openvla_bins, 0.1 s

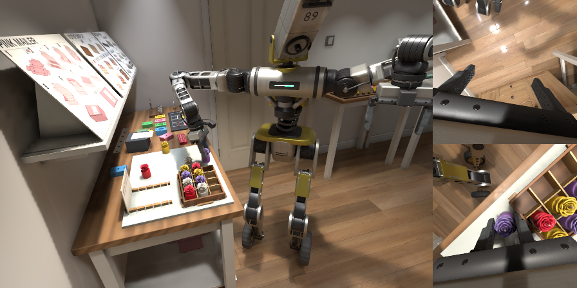R -46 40 1022, 30 87 38, -27 46 -85, 36. L 499 -47 650, 7 88 46, 92 12 -37, 110. Base. Camera 597, -7 -88 -46

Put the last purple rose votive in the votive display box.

131 134 113 128 128 128 79 128 128 128 128 128 128 255 128 128 128
